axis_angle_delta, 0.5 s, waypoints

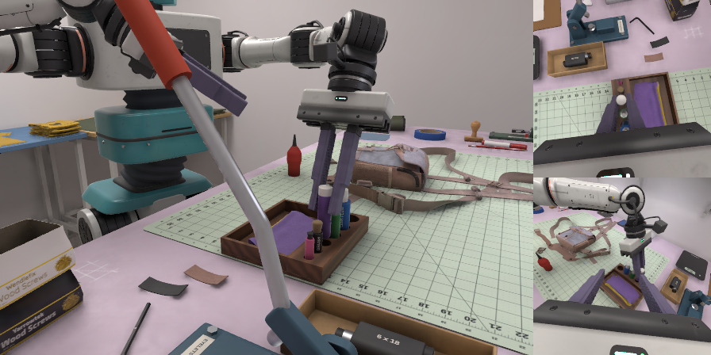R 486 -97 229, 52 63 -58, 77 -64 0, 80. L 632 -56 90, 10 -39 -91, -97 -25 0, 19. Base. Camera 948 -475 291, -69 66 -30, 69 72 0

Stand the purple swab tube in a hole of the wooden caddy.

right position: 0.0 -0.1 -0.1
left position: 0.1 0.1 -0.8; rotation: 0.42 -0.71 0.57 0.2; gripper: 0.0
